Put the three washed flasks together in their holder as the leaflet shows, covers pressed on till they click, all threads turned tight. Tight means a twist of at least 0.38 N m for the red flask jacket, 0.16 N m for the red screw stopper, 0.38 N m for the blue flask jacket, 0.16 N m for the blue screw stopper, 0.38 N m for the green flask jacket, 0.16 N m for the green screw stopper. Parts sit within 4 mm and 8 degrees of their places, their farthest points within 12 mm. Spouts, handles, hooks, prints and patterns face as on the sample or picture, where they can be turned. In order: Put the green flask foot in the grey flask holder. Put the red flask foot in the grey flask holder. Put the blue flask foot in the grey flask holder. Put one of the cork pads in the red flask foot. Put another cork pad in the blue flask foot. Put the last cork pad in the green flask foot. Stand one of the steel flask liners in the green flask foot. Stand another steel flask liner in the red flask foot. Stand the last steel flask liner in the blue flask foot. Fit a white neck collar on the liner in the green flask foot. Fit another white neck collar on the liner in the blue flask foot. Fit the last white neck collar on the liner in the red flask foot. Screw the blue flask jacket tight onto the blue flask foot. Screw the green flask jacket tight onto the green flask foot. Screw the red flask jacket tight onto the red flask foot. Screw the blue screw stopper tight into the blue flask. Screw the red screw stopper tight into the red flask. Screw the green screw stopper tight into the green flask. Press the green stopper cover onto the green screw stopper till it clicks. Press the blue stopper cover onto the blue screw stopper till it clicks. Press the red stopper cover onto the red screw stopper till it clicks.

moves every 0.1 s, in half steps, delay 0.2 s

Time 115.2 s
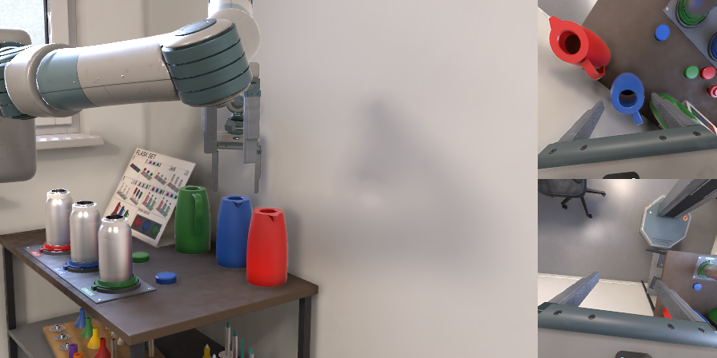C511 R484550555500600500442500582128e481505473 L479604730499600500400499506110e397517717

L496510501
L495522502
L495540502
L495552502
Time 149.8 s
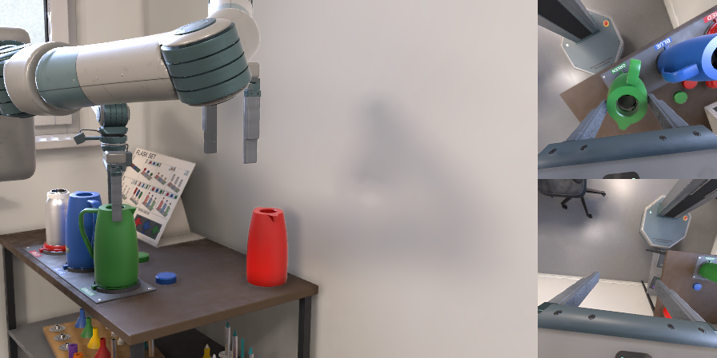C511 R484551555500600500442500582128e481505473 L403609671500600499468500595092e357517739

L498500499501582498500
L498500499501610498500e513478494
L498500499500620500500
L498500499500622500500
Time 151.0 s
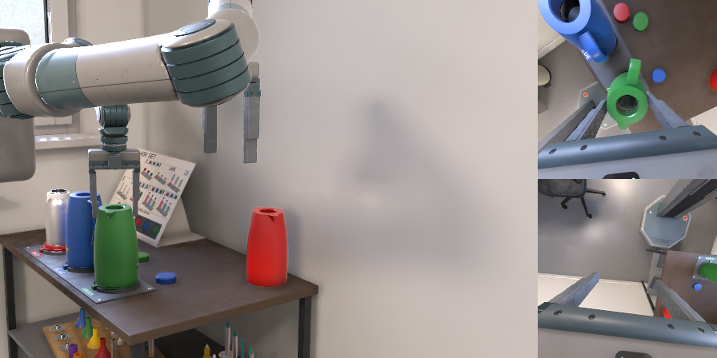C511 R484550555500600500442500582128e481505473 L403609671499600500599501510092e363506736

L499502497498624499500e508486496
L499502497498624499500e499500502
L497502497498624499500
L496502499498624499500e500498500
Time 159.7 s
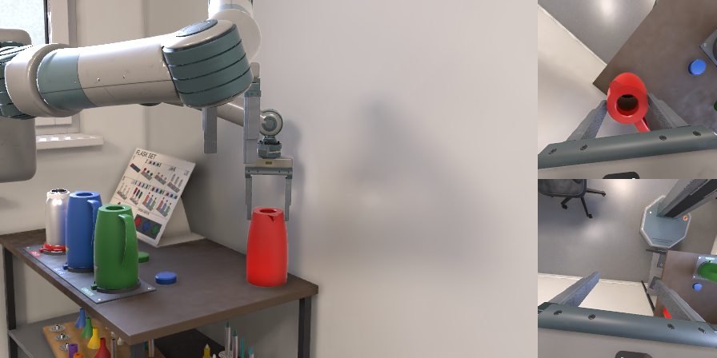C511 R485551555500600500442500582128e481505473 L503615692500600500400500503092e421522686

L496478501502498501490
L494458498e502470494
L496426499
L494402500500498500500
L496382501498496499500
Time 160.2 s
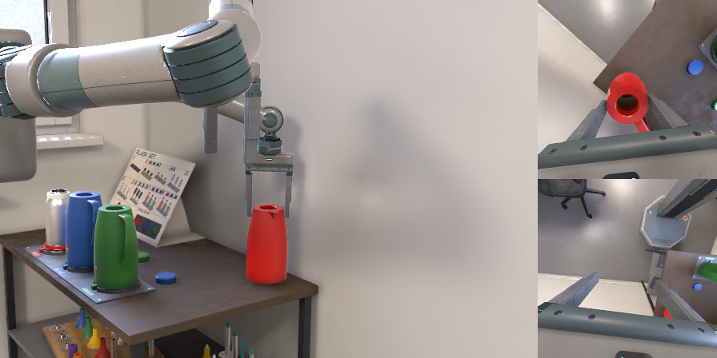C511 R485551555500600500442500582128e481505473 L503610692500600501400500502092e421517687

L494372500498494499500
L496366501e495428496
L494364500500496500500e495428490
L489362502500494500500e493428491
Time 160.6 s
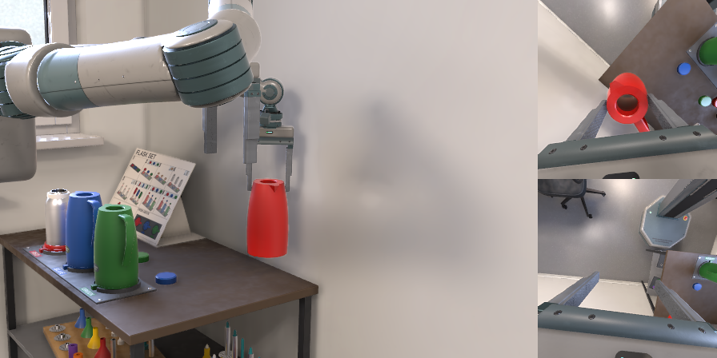C511 R485551555500600500442500582128e481505473 L503589692500600500400500500092e419504689

L477366504500494500500e482426502
L454376515500494500500e461420526
L429390525500494500500e440414546
L405414533500492500500
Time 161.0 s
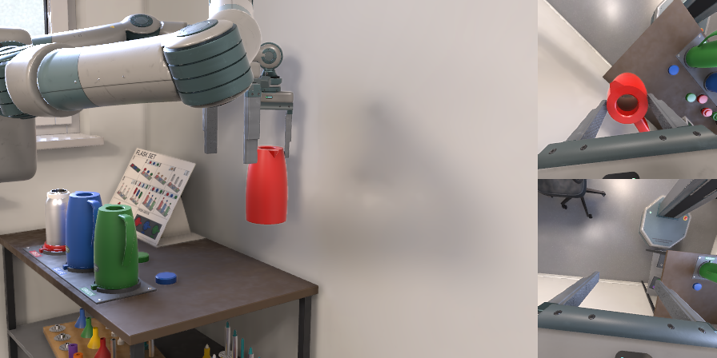C511 R485551554500600500442500582128e481505473 L500566693500600500400500496092e415489691

L387436540500492500500
L378460543
L373476543499494502500e396452575
L371488544499492502500e394462570
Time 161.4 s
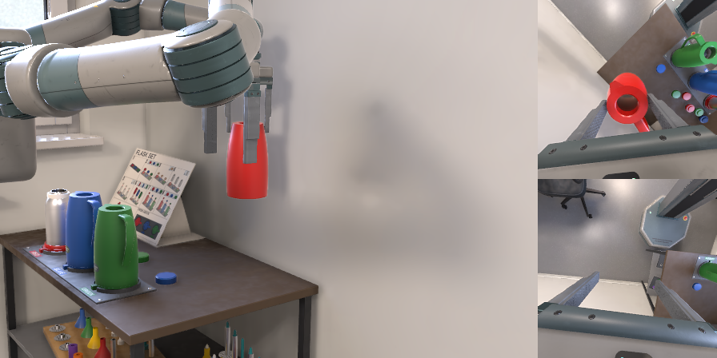C511 R484550555500600500442500582128e481505473 L483553700501600501400501492092e398474705

L369496544499492502500e391468565
L369500544499492502500e390478562
L369500544497492501500
L368500546497492501500e385510564
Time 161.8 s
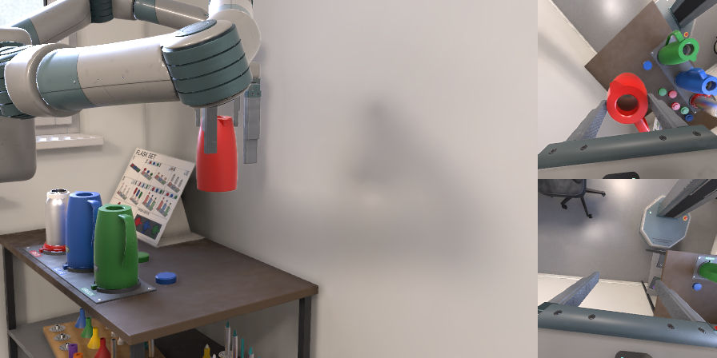C511 R485551555500600500442500582128e481505473 L461552707500600501401501488092e377467717

L368500546499494502500e382518561
L370500546500494500500e381518552
L371500544500492500500e382518544
L371500544499492502500e377536545
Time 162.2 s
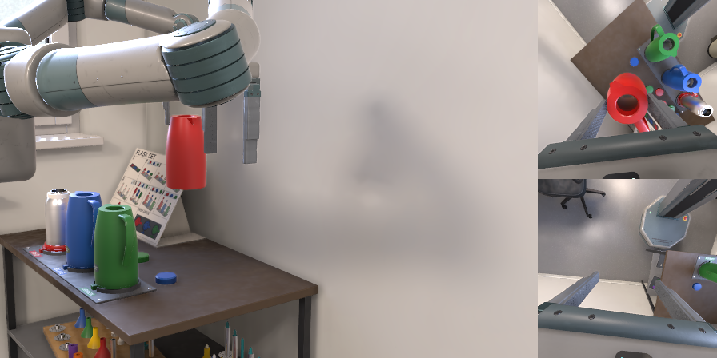C511 R484551555500600500442500582128e481505473 L439553715500600500401500484092e355468727

L372500542499492502500e377544540
L371500544499492502500e376542531
L371500544e375540522
L371498544499494502500e374556520
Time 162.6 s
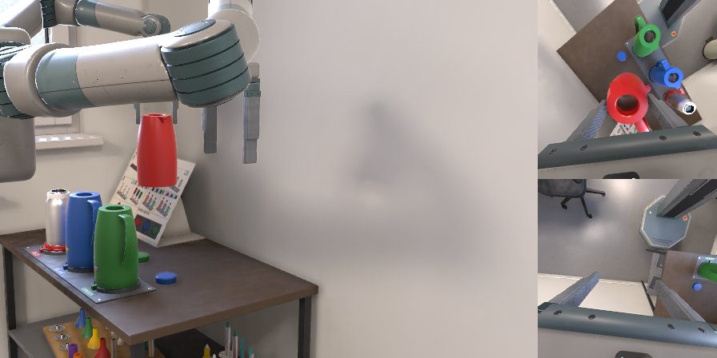C511 R484550555500600500442500582128e481505473 L417553723500600500402500479092e332474734

L372498542500494500500e374566513
L373498545500492500500e373566505
L371500544499492502500e376562495
L371500544499492502500e383562487
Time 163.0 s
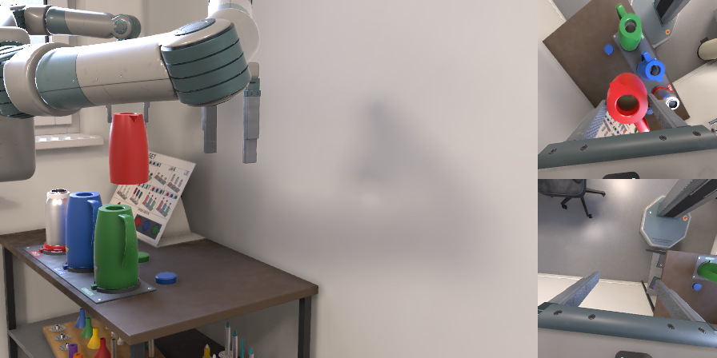C511 R484550555500600500442500582128e481505473 L395553731501600500403501475092e309485737

L372500542
L373500543501494503500
L373502543501494503500
L373504543
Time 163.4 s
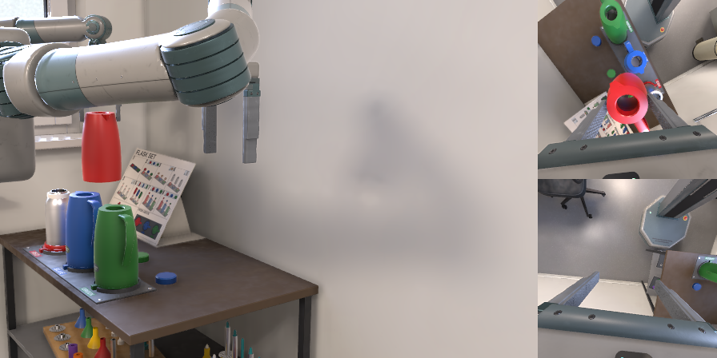C511 R484550555500600500442500582128e481506473 L372554739500600500404500471092e288497734

L373508543500494500500
L384516538
L398522533499496502500
L427528524
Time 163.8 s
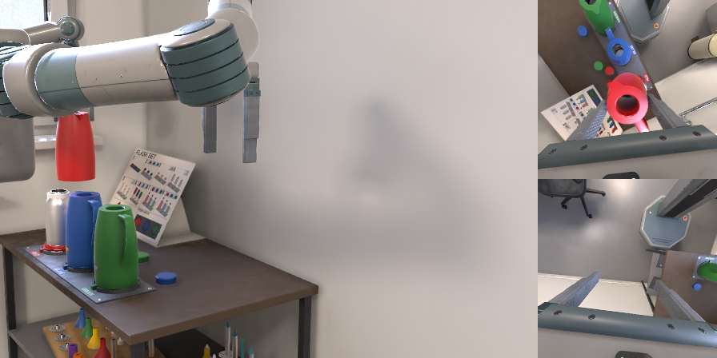C511 R484550555500600500442500582128e481506473 L351556746501600500405501468092e271513728

L451528516501498503500
L476520508
hold
hold
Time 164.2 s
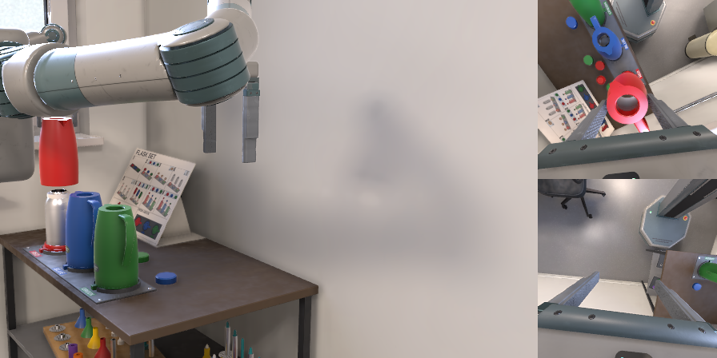C511 R484550555500600500442500582128e481505473 L341561750500600500406500467092e265521723

hold
hold
hold
L501496498
L501496496
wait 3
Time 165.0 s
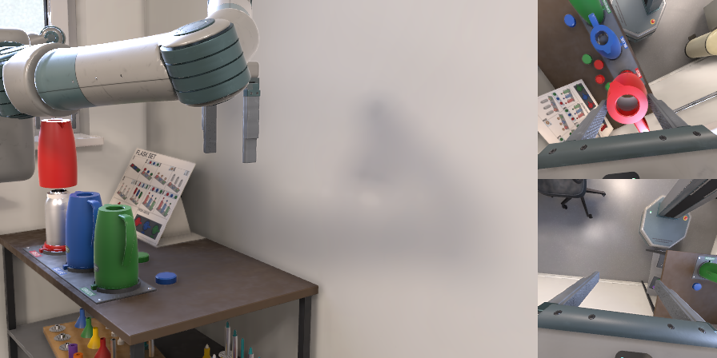C511 R484550555500600500442500582128e481505473 L341561750500600500406500467092e265521723

L499510497
L499526496
L499548496
L501562496
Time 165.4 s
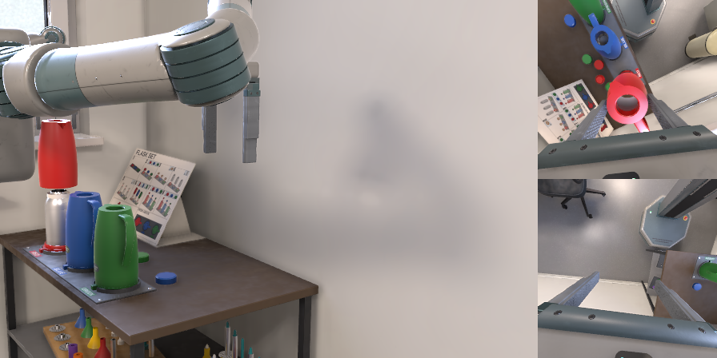C511 R484550555500600500442500582128e481505473 L341563750500600500406500467092e265522723

L499580497
L499594497
L497608497
L499616497e491494495
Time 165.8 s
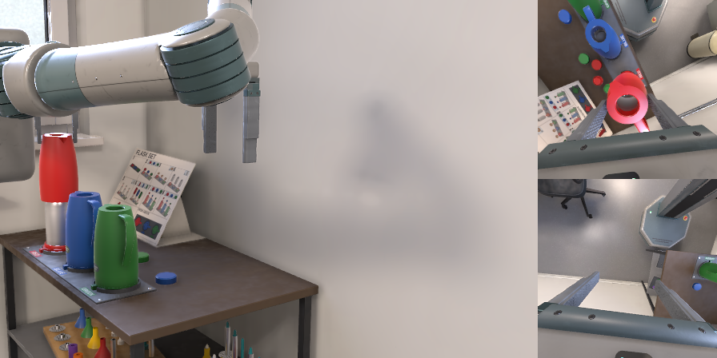C511 R484550555500600500442500582128e481505473 L341577750500600500406500467092e262524721

L497612497
L499600497
L499580497
L499562497
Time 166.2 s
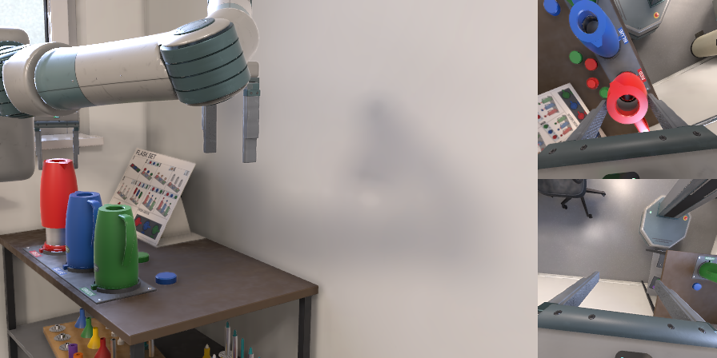C511 R484550555500600500442500582128e481505473 L341597750500600500406500467092e261523721

L499544497
L499530497
L498520499
L498512499e506492507
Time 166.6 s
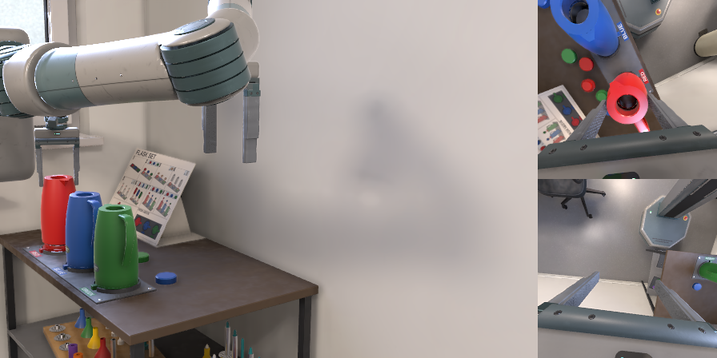C511 R484550555500600500442500582128e481505473 L341607750500600500406500467092e262523722

Le503492503
hold
L499500497
hold
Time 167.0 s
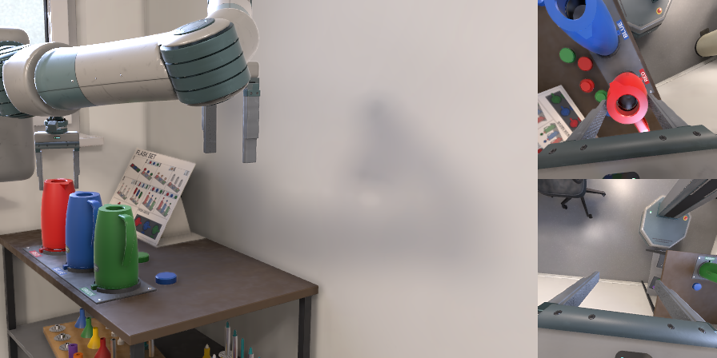C511 R484550555500600500442500582128e481505473 L341608750500600500406500467092e263522722

hold
L499500497500544500500
L499500497500588500500
L499500497500622500500
L499500497500630500500
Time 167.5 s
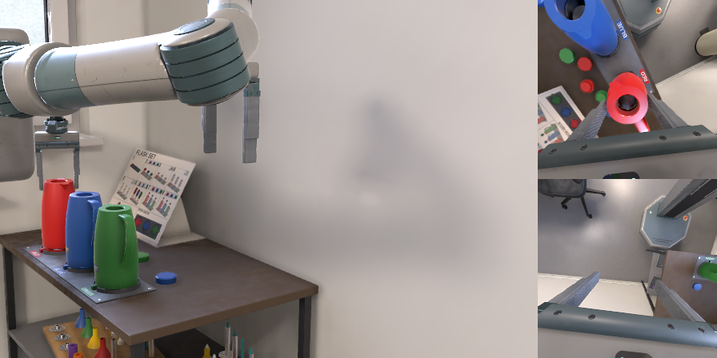C511 R484550555500600500442500582128e481505473 L341608750500600500402500479092e263521722

L499500497500632500500
L499500497500632500500
L497500497500632500500
L497500497500632500500e504504499
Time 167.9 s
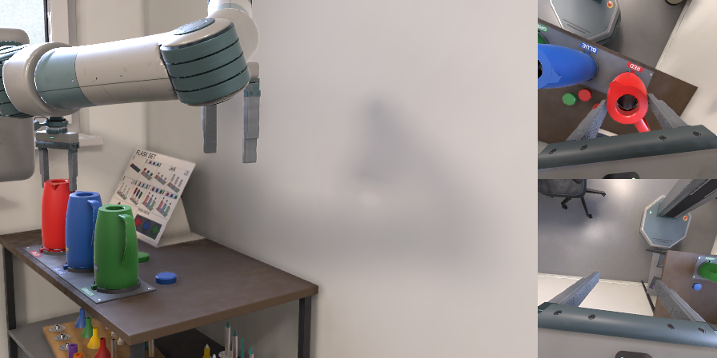C511 R484550555500600500442500582128e481505473 L341609750500600500416500554092e263521722

L499500497500632500500
L499500497500634500500
L499500497500634500500
L499500497500634500500
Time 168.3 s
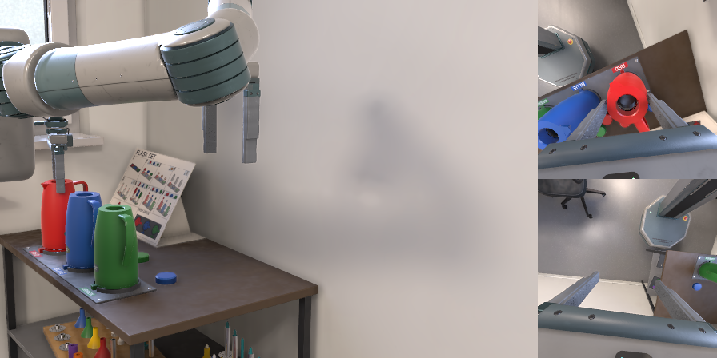C511 R484550555500600500442500582128e481505473 L341609750500600500480500598092e263521722

L499500497500632500500
L499500497500632500500
L499500497500632500500e504502499
L498500499500632500500
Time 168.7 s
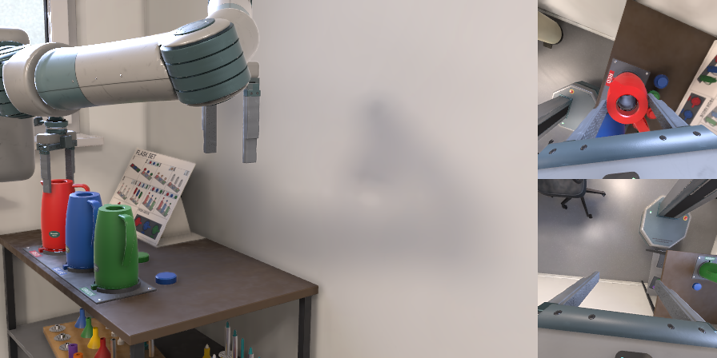C511 R484550555500600500442500582128e481505473 L341609750500600500557500582092e263520722

L498500499500632500500
L498500499500632500500
L499500497500632500500
L499500497500632500500
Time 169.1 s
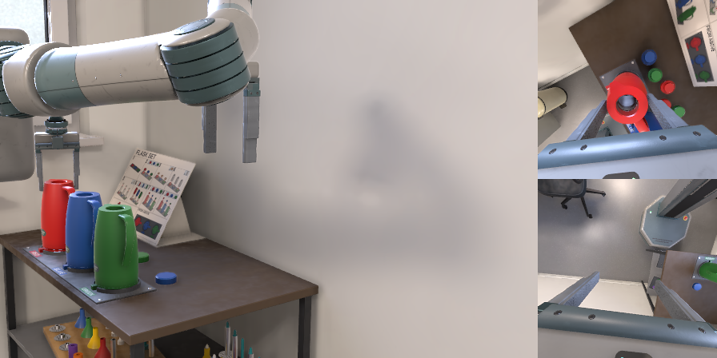C511 R484550555500600500442500582128e481505473 L341609750500600500599500516092e263520722

L498500499500632500500e504502499
L498500499500626500500
L499500497500588500500
L499500497500546500500
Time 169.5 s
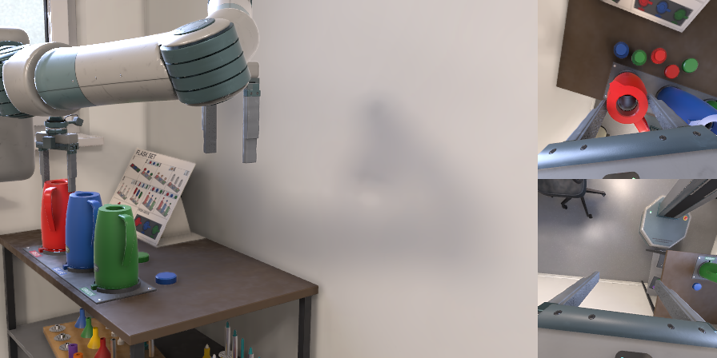C511 R484550555500600500442500582128e481505473 L341609750500600500581500441092e263520722

hold
hold
hold
L499502497500500500532
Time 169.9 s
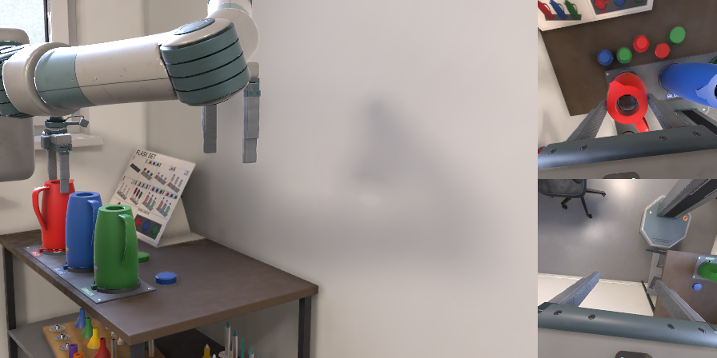C511 R484550555500600500442500582128e481505473 L341609750500600500560500420092e263520722

hold
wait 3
L500500500
L500494500
L498474499
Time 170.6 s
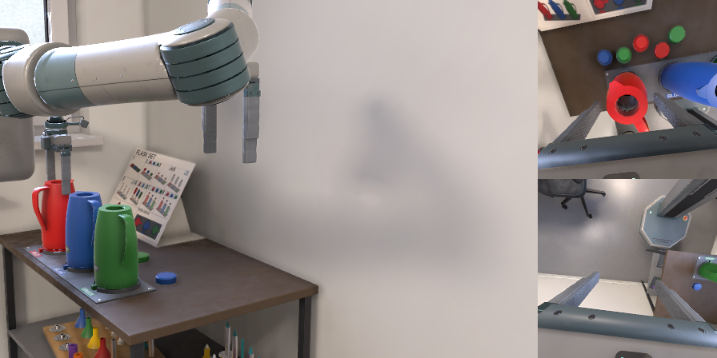C511 R484550555500600500442500582128e481505473 L341610750500600500560500420124e263520722

L499456497500492500500
L499458497500456500500
L499474497500414500500e501504498
L499492497500382500500e502506501
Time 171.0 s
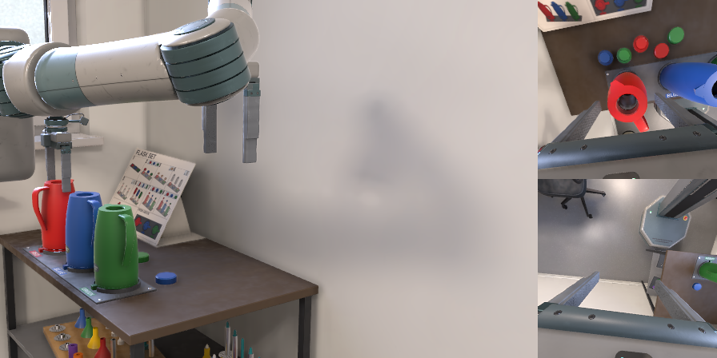C511 R484550555500600500442500582128e481505473 L341605750500600500562500422124e262520722

L498498499500370500500
L498498499500368500500
L498498499500368500500
L499498497500368500500
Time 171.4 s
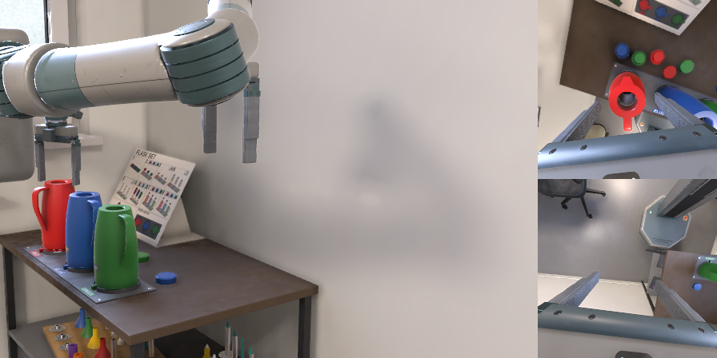C511 R484550555500600500442500582128e481505473 L341604750500600500598500479124e262521721

L499498497500368500500
L499498497500368500500e506504500
L499498497500368500500
L498498499500366500500
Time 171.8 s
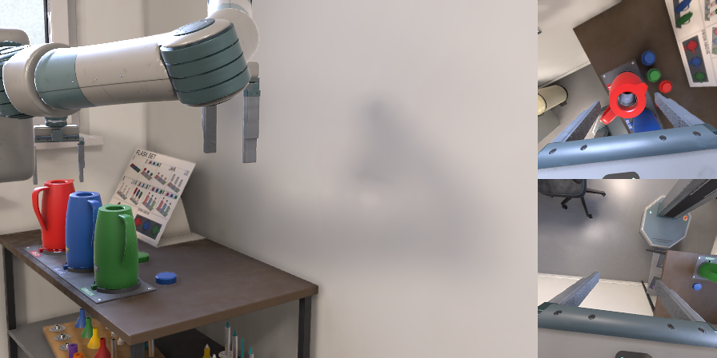C511 R484550555500600500442500582128e481505473 L341603750500600500583500555124e262521721

L498498499500366500500
L499498497500368500500
L501498498500368500500e504500501
L499498497500368500500
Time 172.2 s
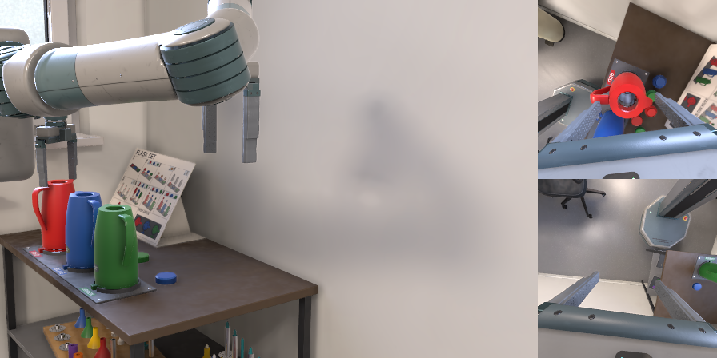C511 R484550555500600500442500582128e481505473 L341603750500600500518500598124e262521721

L498498499500368500500
L499498497500368500500
L499498497500368500500e504502501
L499498497500368500500
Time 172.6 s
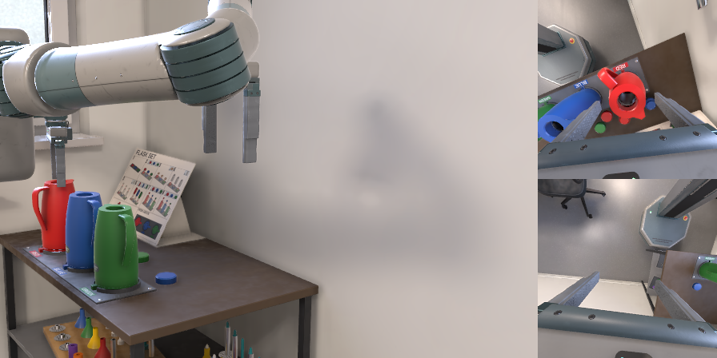C511 R484550555500600500442500582128e481505473 L341603750500600500442500581124e262521721

L499498497500368500500
L499498497500368500500
L501502498500374500500e506502502
L498520499500412500500
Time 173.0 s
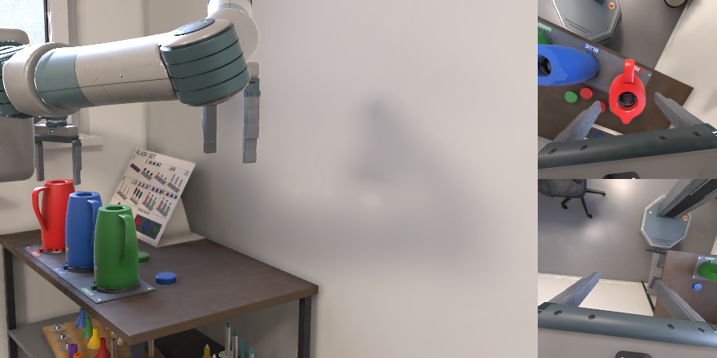C511 R484550555500600500442500582128e481505473 L341603750500600500401500515124e262521721

L498536499500454500500
L498534499
hold
hold
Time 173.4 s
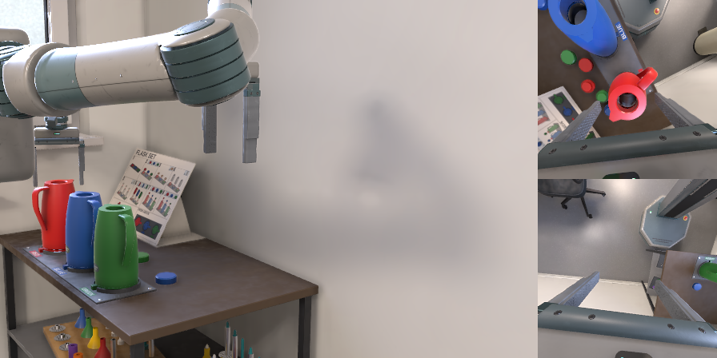C511 R484550555500600500442500582128e481505473 L341608750499600500406499466124e263521722

hold
hold
L499498497501500498460
L499498497501500498460
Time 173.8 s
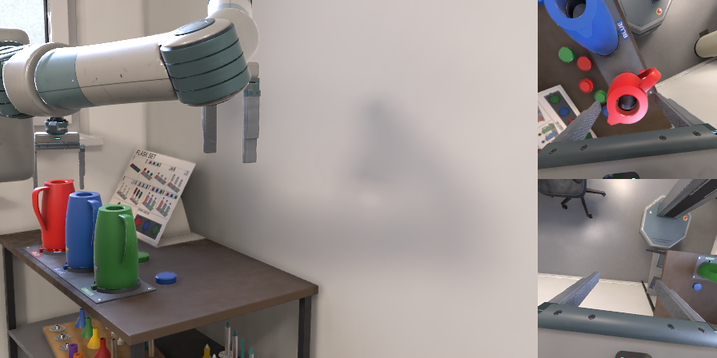C511 R484550555500600500442500582128e481505473 L341609750499600500406500466124e263521722

L499498497500500500460
L499498497500500500490
L499498497500524500490
L499500497500566500490
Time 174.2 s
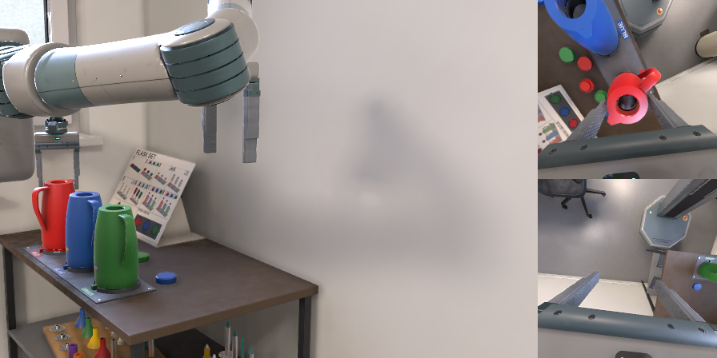C511 R484550555500600500442500582128e481505473 L341609750500600500406500466093e263521722

L499500497500604500500
L499500497500624500500
L499500497500630500500
L499500497500630500500e503502499
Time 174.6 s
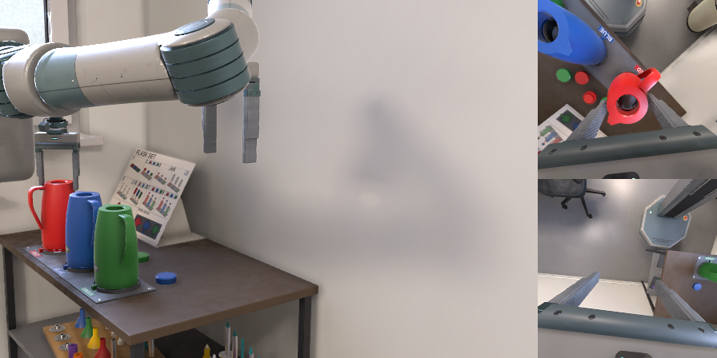C511 R484550555500600500442500582128e481505473 L341609750500600500401500516093e263521722

L499500497500630500500
L499500497500630500500
L499502497500632500500
L499502497500632500500
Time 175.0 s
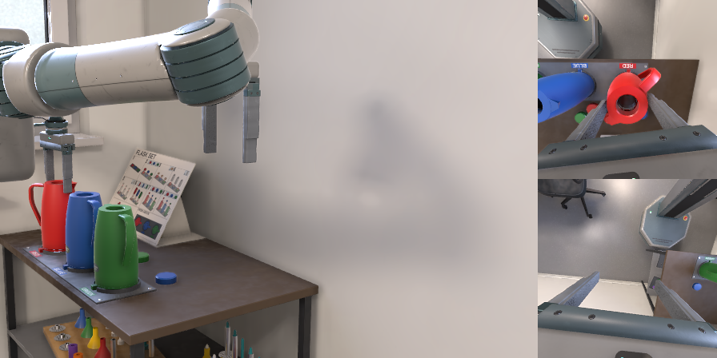C511 R484550555500600500442500582128e481505473 L341609750500600500442500581093e263521722

L499502497500630500500
L499502497500630500500e504502501
L499502497500630500500
L499502497500630500500
